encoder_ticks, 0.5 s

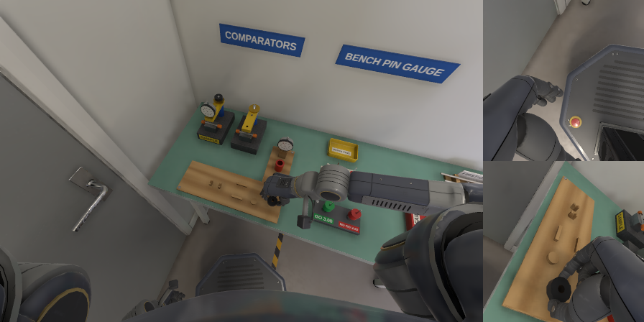R joints 70 72 -129 119 49 -32 5, 322 -122 899, 0 0 -100, 50 87 0, 17, tips 15 24 124, 15 66 125, 6 45 63, -10 41 57, -22 41 52. L joints -6 -40 15 69 36 -33 9, 37 211 596, -38 -56 -74, -59 -47 66, 96, tips 15 12 123, 21 -106 124, 4 -106 125, -13 -107 122, -28 -104 102. Torso joints 666. Base. Head -4 58. Camera 99 -6 1513, 53 -4 -85, -7 -100 0
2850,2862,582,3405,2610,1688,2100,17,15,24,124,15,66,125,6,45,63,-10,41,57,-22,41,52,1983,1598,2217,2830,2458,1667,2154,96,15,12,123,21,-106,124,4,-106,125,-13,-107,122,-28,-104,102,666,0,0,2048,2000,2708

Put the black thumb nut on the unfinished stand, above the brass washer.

2684,2986,735,3277,2927,1686,1991,2,16,37,121,16,54,122,6,44,63,-11,42,56,-22,42,51,1983,1598,2217,2830,2458,1667,2154,96,15,12,123,21,-106,124,4,-106,125,-13,-107,122,-28,-104,102,666,0,0,2048,2000,2707
